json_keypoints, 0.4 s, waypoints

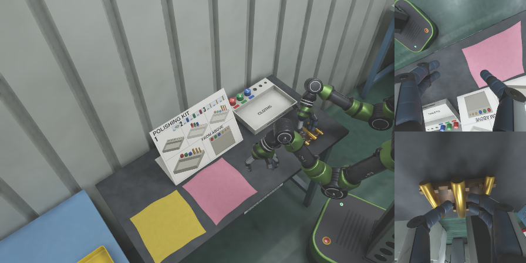R 451 -60 902, -32 12 -94, -36 -93 0, 30, tips 0 -24 145, 12 23 147, -12 23 147. L 525 342 1062, 0 0 -100, 77 64 0, 76, tips 0 47 146, 12 -46 147, -12 -46 147. Base. Camera 249 1096 2321, 38 -49 -78, -85 -53 -8
{"right": {"points": [489.1, -74.2, 1014.8, 459.6, -36.5, 902.0, 441.7, -82.8, 902.1], "thumb": [0.0, -23.9, 145.5], "index": [11.5, 22.8, 146.6], "middle": [-11.5, 23.0, 146.6]}, "left": {"points": [524.9, 341.6, 1181.5, 561.6, 372.2, 1061.5, 487.9, 311.1, 1061.6], "thumb": [0.0, 47.2, 145.6], "index": [11.5, -45.6, 146.6], "middle": [-11.5, -45.6, 146.6]}, "base": [0.0, 0.0, 0.000]}

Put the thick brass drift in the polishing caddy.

{"right": {"points": [488.8, -74.4, 1006.2, 459.7, -36.8, 893.3, 441.7, -83.1, 893.4], "thumb": [0.0, -23.7, 145.9], "index": [11.5, 22.7, 146.6], "middle": [-11.5, 22.9, 146.6]}, "left": {"points": [525.1, 341.7, 1181.5, 561.8, 372.3, 1061.4, 487.9, 311.0, 1061.6], "thumb": [0.0, 47.4, 145.6], "index": [11.5, -45.7, 146.8], "middle": [-11.5, -45.7, 146.8]}, "base": [0.0, 0.1, 0.000]}
